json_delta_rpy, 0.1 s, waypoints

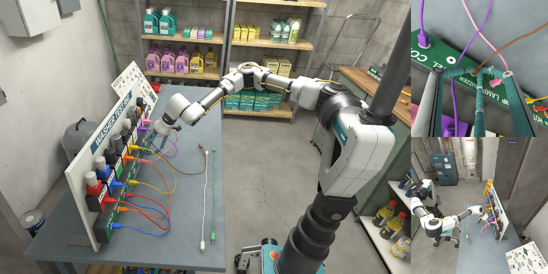R 763 -173 80, 51 10 -86, -20 98 0, 4, tips 0 -18 196, 4 2 200, -2 2 200. Base. Camera 394 642 783, 10 -81 -57, -99 -16 6

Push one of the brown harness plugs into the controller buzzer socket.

{"arm": {"position": {"x": -0.7, "y": -0.2, "z": -0.1}, "rotation": {"roll": 0.2, "pitch": -0.3, "yaw": 0.0}, "grip": 0.44, "thumb": {"thumb_x": 0.0, "thumb_y": 37.5, "thumb_z": -16.0}, "index": {"index_x": -53.5, "index_y": -30.6, "index_z": -40.2}, "middle": {"middle_x": 52.0, "middle_y": -30.9, "middle_z": -40.6}}, "base": {"forward": 0.0, "left": 0.2, "turn_left": 0.0}}
